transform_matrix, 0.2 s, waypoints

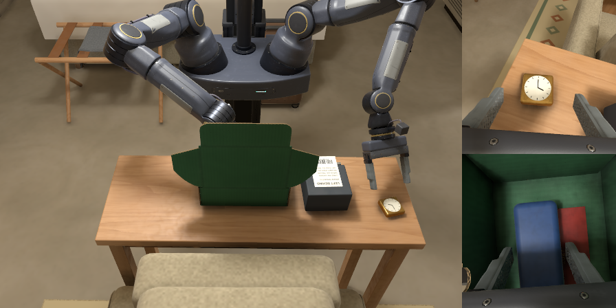R 510 9 36, -1 34 -94, 100 0 0, 66. L 575 405 71, 69 17 -71, 25 -97 0, 89. Base. Camera 1315 -9 958, -69 -2 -72, -2 100 -1
right matrix: -0.002 1.000 -0.006 0.510 0.940 0.004 0.340 0.009 0.340 -0.005 -0.940 0.036; gripper: 0.066
left matrix: 0.683 0.248 0.687 0.575 0.177 -0.969 0.173 0.405 0.708 0.004 -0.706 0.071; gripper: 0.089
base: 0.000 0.000 0.000

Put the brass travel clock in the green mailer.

right matrix: -0.002 1.000 -0.006 0.510 0.940 0.004 0.340 0.009 0.340 -0.005 -0.940 0.068
left matrix: 0.683 0.248 0.687 0.588 0.177 -0.969 0.174 0.409 0.709 0.003 -0.706 0.054
